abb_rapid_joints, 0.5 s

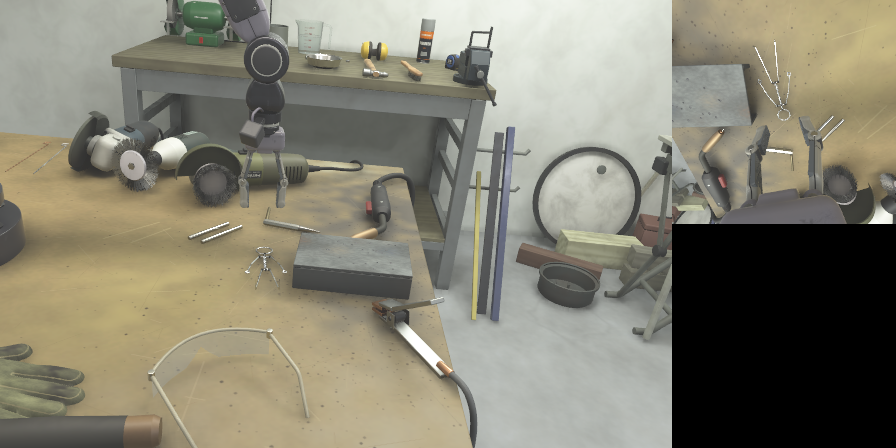R joints -7 51 102 0 27 85, 451 52 106, 0 0 -100, -98 -21 0, 40. Camera 552 -691 424, 1 90 -43, 100 3 8
MoveAbsJ [-6.7,51.3,101.6,-0.4,27.1,85.1], vmax, fine, tool0;
g_MoveTo 39.7;

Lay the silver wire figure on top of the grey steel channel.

MoveAbsJ [-7.6,55.3,100.0,-0.6,24.7,88.0], vmax, fine, tool0;
